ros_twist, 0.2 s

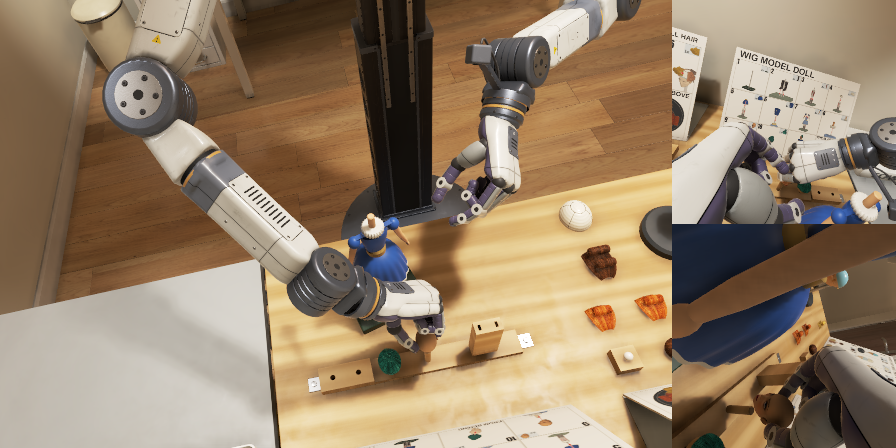R 571 -107 98, 44 18 -88, -35 94 1, 16, tips 15 24 124, 15 66 125, 7 44 65, -9 41 57, -21 40 52. L 450 -40 254, 19 -78 -59, -97 -25 2, 17, tips 15 -24 124, 15 -69 125, 6 -44 74, -10 -40 66, -21 -39 60. Base. Camera 854 -178 861, -57 -3 -82, 16 97 -15

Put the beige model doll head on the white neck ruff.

right_twist: {linear: {x: 0.000, y: 0.000, z: 0.000}, angular: {x: 0.00, y: 0.00, z: 0.00}}
right_gripper: {position: 0.001}
right_thumb: {thumb_x: 0.000, thumb_y: 0.000, thumb_z: 0.000}
right_index: {index_x: 0.000, index_y: 0.000, index_z: 0.000}
right_middle: {middle_x: 0.000, middle_y: 0.005, middle_z: -0.011}
right_ring: {ring_x: -0.005, ring_y: 0.004, ring_z: -0.004}
right_little: {little_x: 0.000, little_y: 0.000, little_z: 0.000}
left_twist: {linear: {x: 0.000, y: 0.000, z: 0.000}, angular: {x: 0.00, y: 0.00, z: 0.00}}
left_gripper: {position: 0.017}
left_thumb: {thumb_x: 0.000, thumb_y: 0.000, thumb_z: 0.000}
left_index: {index_x: 0.000, index_y: 0.000, index_z: 0.000}
left_middle: {middle_x: 0.000, middle_y: 0.000, middle_z: 0.000}
left_ring: {ring_x: 0.000, ring_y: 0.000, ring_z: 0.000}
left_little: {little_x: 0.000, little_y: 0.000, little_z: 0.000}
cmd_vel: {linear: {x: 0.000, y: 0.000}, angular: {z: 0.00}}
